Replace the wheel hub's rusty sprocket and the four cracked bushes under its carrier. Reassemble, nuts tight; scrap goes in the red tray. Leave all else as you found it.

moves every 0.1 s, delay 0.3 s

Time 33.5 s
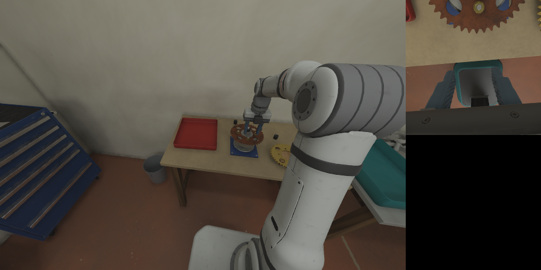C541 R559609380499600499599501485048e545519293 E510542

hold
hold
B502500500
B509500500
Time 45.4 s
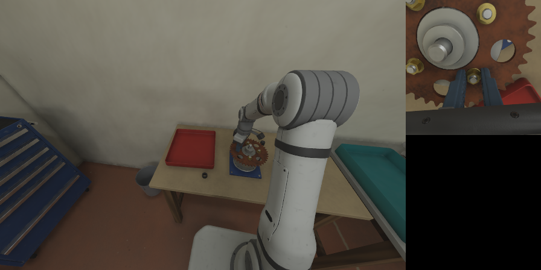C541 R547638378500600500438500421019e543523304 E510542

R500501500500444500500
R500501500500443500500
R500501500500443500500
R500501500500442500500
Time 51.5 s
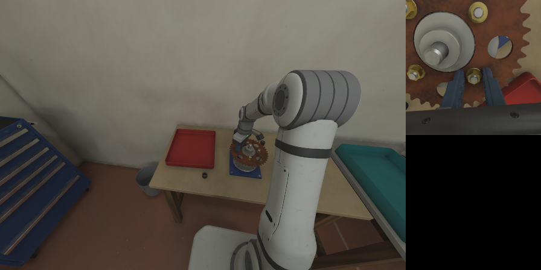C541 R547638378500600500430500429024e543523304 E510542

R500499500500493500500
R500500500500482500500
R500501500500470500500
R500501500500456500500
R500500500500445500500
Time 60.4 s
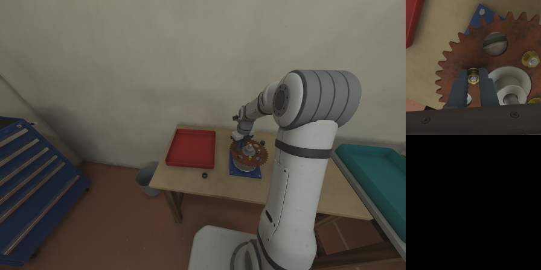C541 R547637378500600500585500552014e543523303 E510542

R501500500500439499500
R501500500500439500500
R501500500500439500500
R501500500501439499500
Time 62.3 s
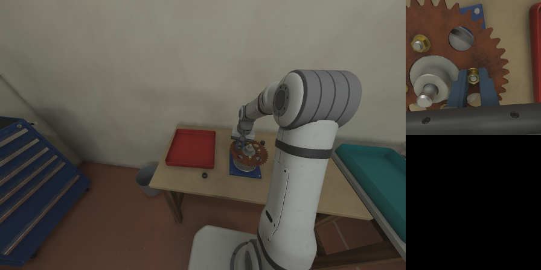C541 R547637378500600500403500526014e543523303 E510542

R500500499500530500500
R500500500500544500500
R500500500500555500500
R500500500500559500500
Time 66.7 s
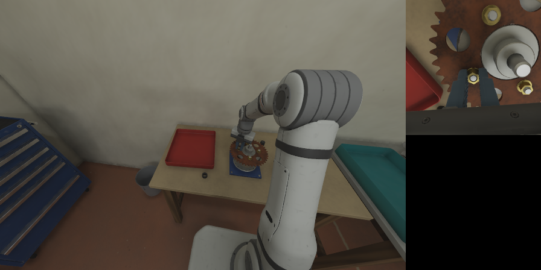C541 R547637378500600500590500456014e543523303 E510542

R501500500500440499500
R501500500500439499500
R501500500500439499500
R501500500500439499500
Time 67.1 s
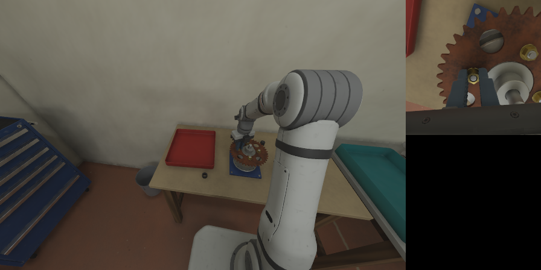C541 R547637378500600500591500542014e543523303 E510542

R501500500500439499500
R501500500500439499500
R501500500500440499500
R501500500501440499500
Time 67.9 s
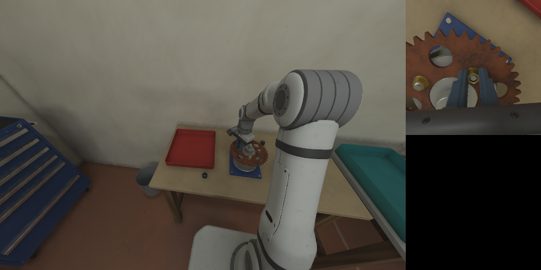C541 R547637378500600500439500579014e543523303 E510542

hold
hold
hold
R501501500500500500510
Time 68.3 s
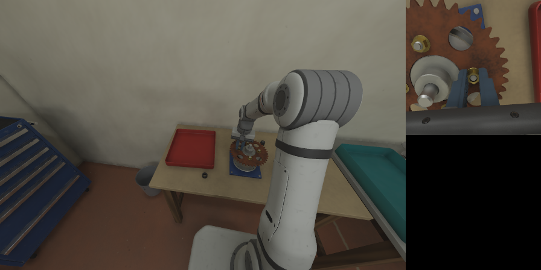C541 R547637378500600500403500526014e543523303 E510542

R501501500500501500500
R500501500500504499500
R500500500500507499500
R500499500500517500500
R500499500501530500500
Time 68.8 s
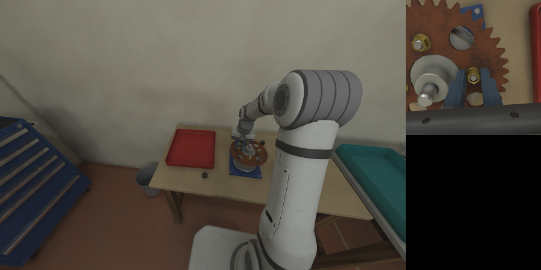C541 R547637378499600500403500525023e543523303 E510542

R500500500501544500500
R499500500500555500500
R500500500500560501500
R500500500500561501500
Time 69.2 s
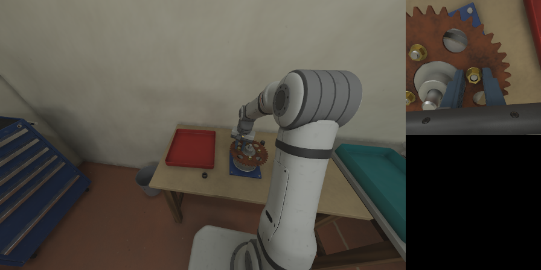C541 R547637378500600500413500549024e542523303 E510542

R500500500500561500500
R500500500500560500500
R500500500500560500500
R500499500500561500500
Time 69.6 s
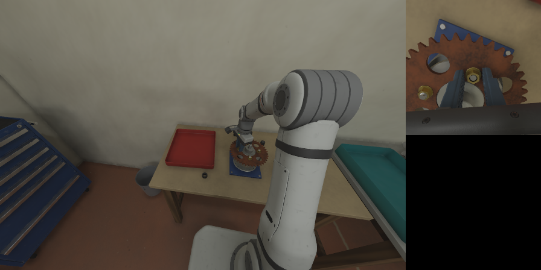C541 R547637378500600500479500598024e543523303 E510542

R500499500500561500500
R500500500500560500500
R500500500500560501500
R500500500500561501500
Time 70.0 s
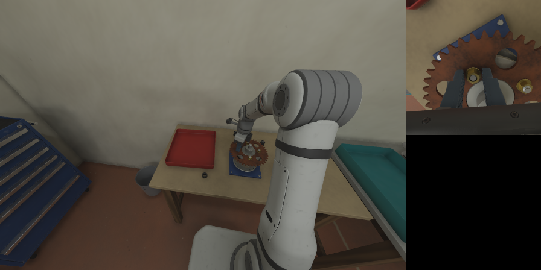C541 R547637378500600500563500577024e542523303 E510542

R500500500500561500500
R500500499500561500500
R500500499500561500500
R500499500500560500500
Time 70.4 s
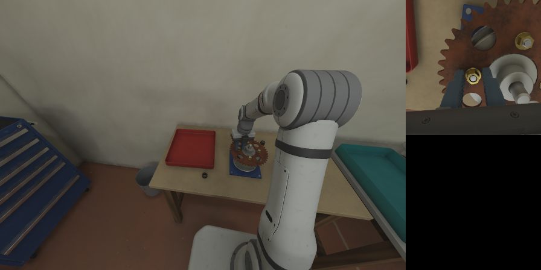C541 R547637378500600500600500499024e543523303 E510542

R500499500500560500500
R500500500501561500500
R500500500501561500500
R500500500500560501500
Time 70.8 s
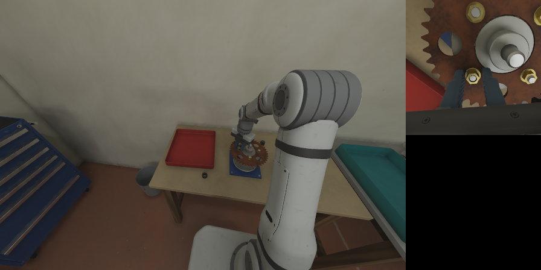C541 R547637378500600500562500421024e542523303 E510542

R500500500500560501500
R500500500500557500500
R500499500500536500500
R500500500500513500500
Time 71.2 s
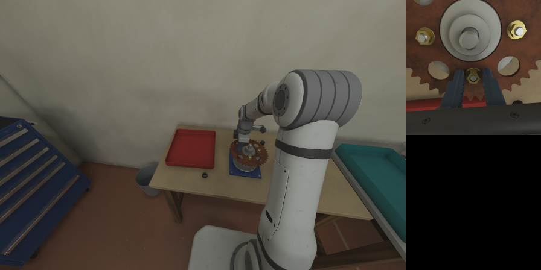C541 R547637378500600500477500403024e543523303 E510542

hold
hold
R500499500500500500476
R500499500500499500500
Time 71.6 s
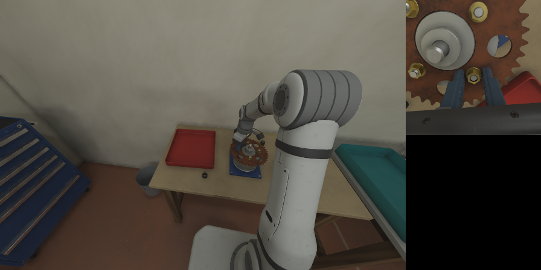C541 R547637378500600500430500429024e543523303 E510542

R500500500500497500500
R500501500500493500500
R500500500500482500500
R500500500500470500500
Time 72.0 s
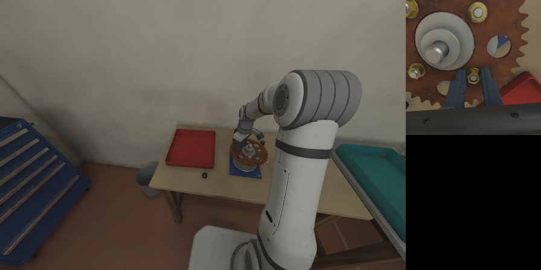C541 R547637378500600500430500428015e543523303 E510542

R500499500500456500500
R500499500500445500500
R500499500500440500500
R500499500500440500500
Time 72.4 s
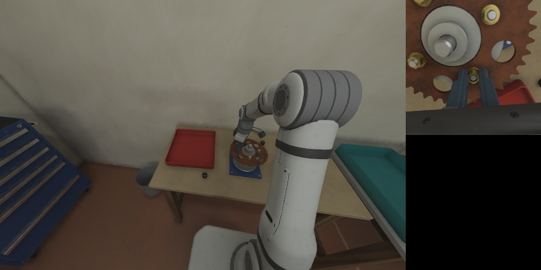C541 R547637378500600500451500413014e543523303 E510542

R500499500500440500500
R500499500500439500500
R500499500500439500500
R500499500500439500500
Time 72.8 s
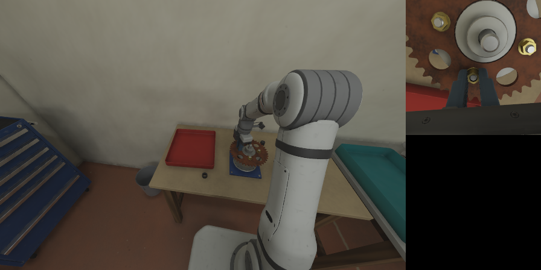C541 R547637378500600500522500402014e543523303 E510542

R500499500500439500500
R500499500501439500500
R500499500501440500500
R500499500500440499500
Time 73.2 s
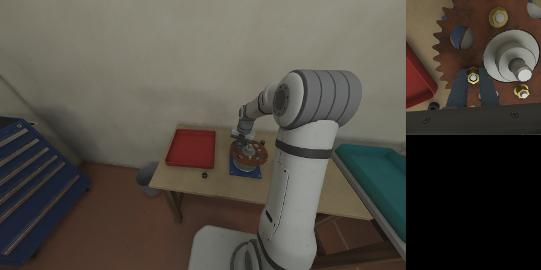C541 R547636378500600499590500456014e543523303 E510542

R500499500500439499500
R500499500500439500500
R501499500500439500500
R501499500500439500500
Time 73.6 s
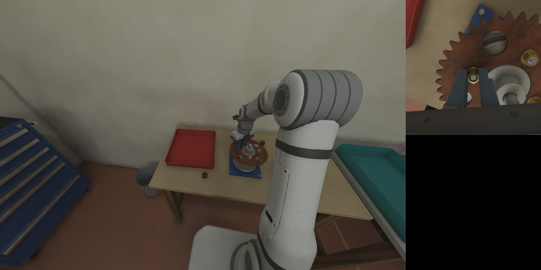C541 R547636378500600500591500542014e543523303 E510542

R501499500500440500500
R501500500501440499500
R501500500501439499500
R500500500500439500500
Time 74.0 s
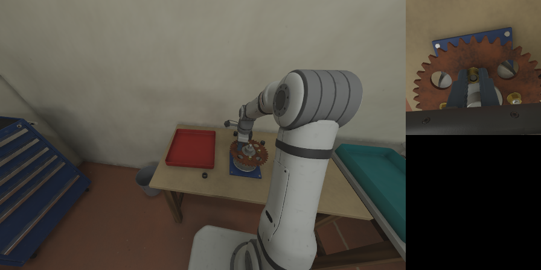C541 R547636378500600499512501599014e543523303 E510542

R500499500500439500500
R500499500500444500500
R500498500500465500500
R500497500500487500500
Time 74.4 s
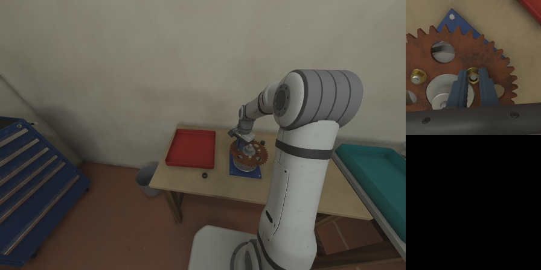C541 R547636378500600500439500579014e543523303 E510542

hold
hold
R500500500500500500500
hold
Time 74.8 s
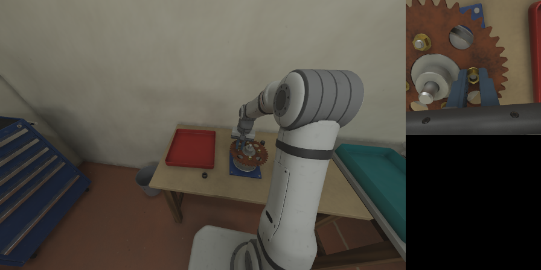C541 R547636378500600500403500526014e543523303 E510542

R500498499500501500500
R499491498500507500500
R496484496500515500500
R488486489500527500500
R480494481500537500500
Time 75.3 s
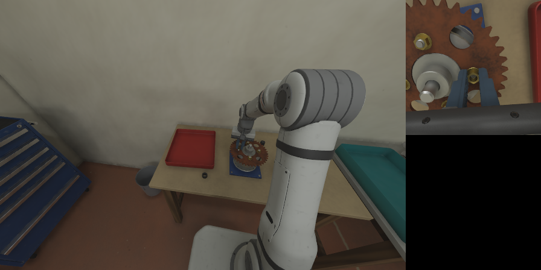C541 R547635378500600500404500527014e542522302 E510542

R476503477500543500500
R475509476500545500500
R474513476500547501500
R474514476500547501500
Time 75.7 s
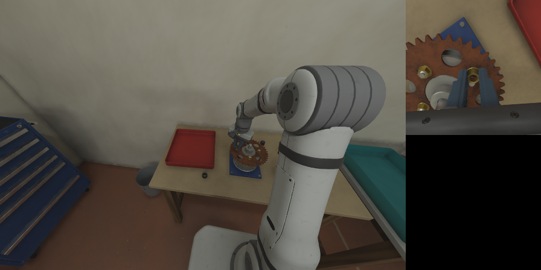C541 R541631372500600500424500565014e541519296 E510542

R474514476500547501500
R475515476499547501500
R475517476499548501500
R476519477500548500500
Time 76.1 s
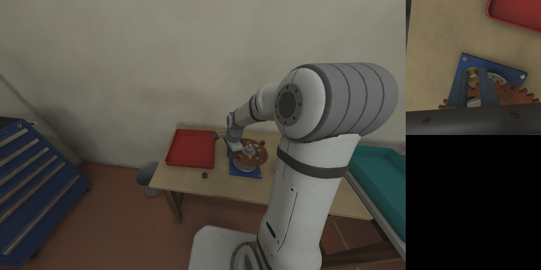C541 R532635363500600501475500597014e537517291 E510542

R477521479500547500500
R479524481500547501500
R482527483500547501500
R484530484500548501500
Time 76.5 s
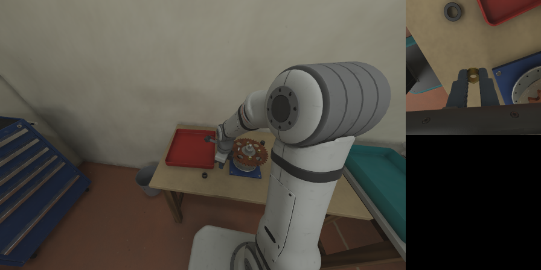C541 R520644352501600500551499586014e533517290 E510542

R487533488500548500500
R491534492500545500500
R495530495500536501500
R498523498500525501500
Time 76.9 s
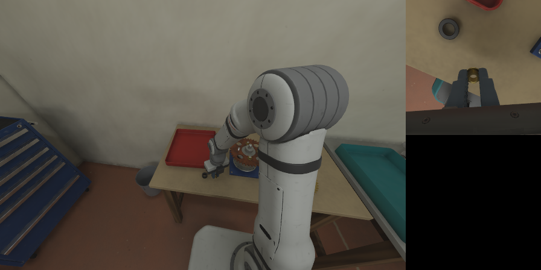C541 R513654345500600500591500541014e528519294 E510542

R500516500500513500500
R500510500500505500500
R500505500
R500501500
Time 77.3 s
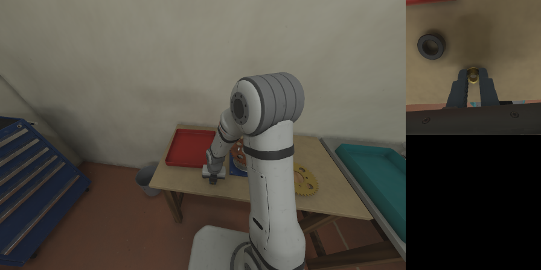C541 R510668343500600500599500487014e523525304 E510542

hold
hold
R500500500500499500512
hold
hold
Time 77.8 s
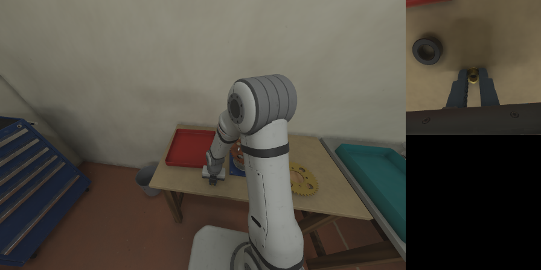C541 R510670343500600500599500484014e523526307 E510542

hold
R500500500
hold
hold
hold
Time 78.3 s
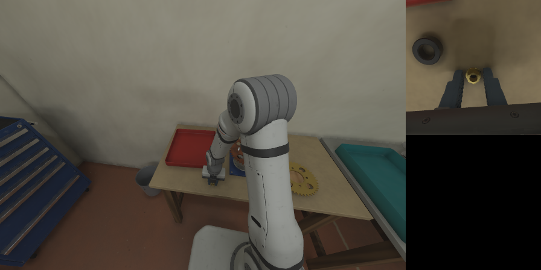C541 R510670343500600500599500485026e522526307 E510542

R500490500500503500500
R501478500500509500500
R504465501500522500500
R508456503500534500500
R516454506500541500500
R524456509500544500500
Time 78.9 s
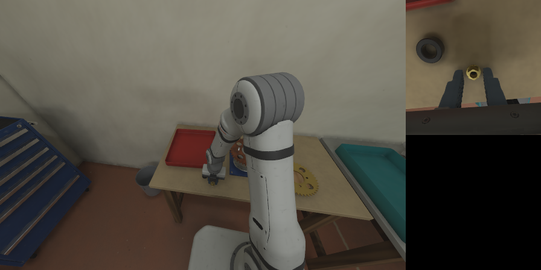C541 R510665343500600500598500479026e524524303 E510542

R532463513500545500500
R538469516500544500500
R543477517500544500500
R546483518500545500500
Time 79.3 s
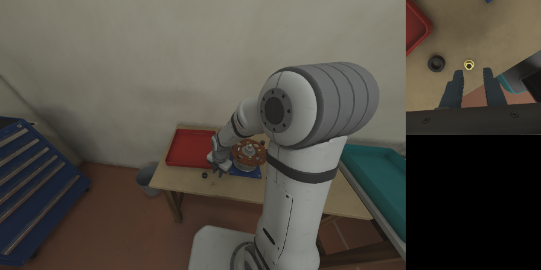C541 R517647346500600500571500430026e531517288 E510542

R548487519500545500500
R548489519500544499500
R546491518500541499500
R541495516500538499500
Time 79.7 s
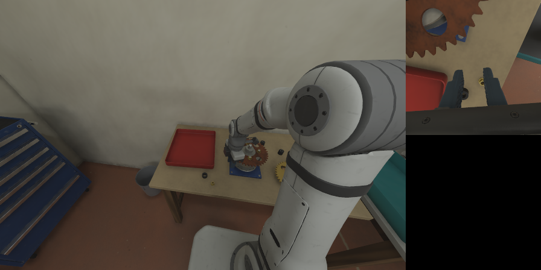C541 R534636353499600500513500401026e538515284 E510542

R530504512500530500500
R519513507500521500500
R508515503500511499500
R502513501
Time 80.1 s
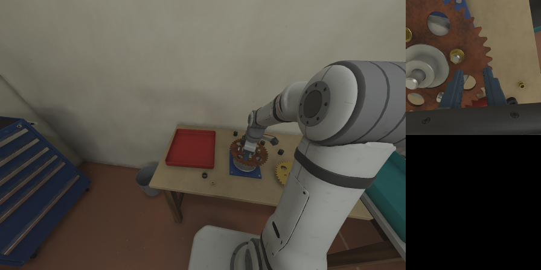C541 R552632359499600500459500409026e544516288 E510542

R499507500
hold
hold
R500500500500500500474
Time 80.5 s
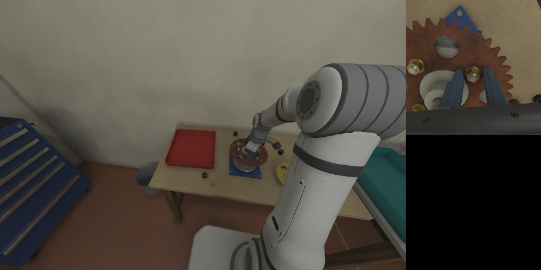C541 R559637362500600500436500423026e546518293 E510542

hold
hold
hold
R500500499500496500500
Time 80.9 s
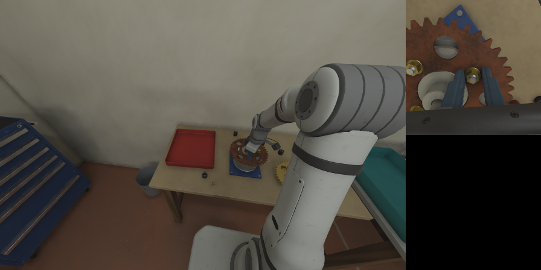C541 R559638362500600500436500423023e546518293 E510542

R500500500500477500500
R501500500500456500500
R501500500500445500500
R501500500500443500500
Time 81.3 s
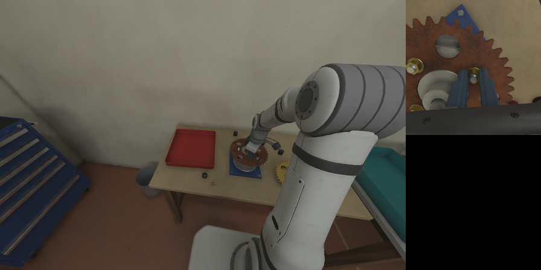C541 R559638362500600500441500419014e546518293 E510542

R501500500500443500500
R501500500500444500500
R501500500500444499500
R501500500500443499500
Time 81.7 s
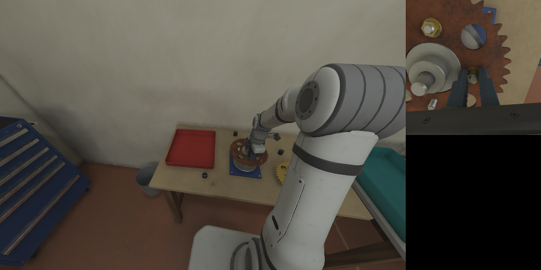C541 R559638362500600500517500401014e546518293 E510542

R501500500500443499500
R500500500500443499500
R500500500500443499500
R500500500500443499500
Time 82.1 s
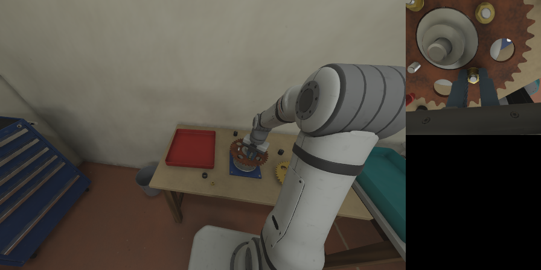C541 R559638362500600500578500438014e546518293 E510542

R500500500500443499500
R500500500500443499500
R500500500500443499500
R500500500500443499500
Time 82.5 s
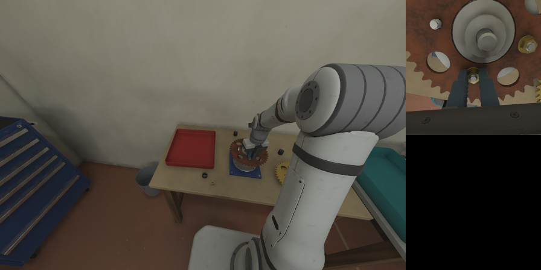C541 R559638362500600500596500527014e546518293 E510542

R500500500500443499500
R500500500500443499500
R500500500500443499500
R500500500500443499500
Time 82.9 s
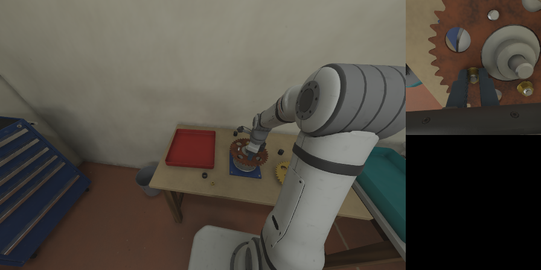C541 R559638362500600500544500590014e546518293 E510542

R500500500500444500500
R500500500500444500500
R500500500500443500500
R500500500500447500500
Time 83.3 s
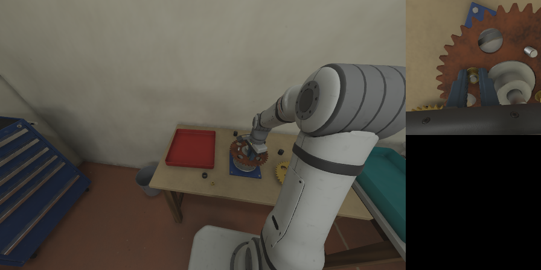C541 R559638362500600500472500596014e546518293 E510542

R500500500500466499500
hold
R500500500500498500500
hold
